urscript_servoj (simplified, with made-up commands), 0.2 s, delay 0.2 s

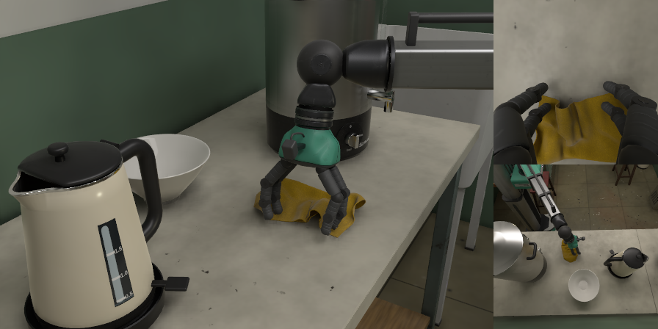R joints 63 146 146 14 -85 21, 460 -685 22, 26 2 -97, 8 -100 0, 84, tips 18 -50 147, 18 50 147, -18 50 147, -18 -50 147. Torso joints 730. Camera 1111 -345 479, -74 -51 -44, -55 83 -3
servoj([1.1061, 0.146, 0.146, 0.2450, -1.4749, 0.3684])
rq_move(86)
set_thumb([0.018, -0.050, 0.147])
set_index([0.018, 0.050, 0.147])
set_middle([-0.018, 0.050, 0.147])
set_ring([-0.018, -0.050, 0.147])
set_torso([0.730])

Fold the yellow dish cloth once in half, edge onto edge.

servoj([1.1054, 0.146, 0.146, 0.2447, -1.4751, 0.3692])
set_torso([0.728])
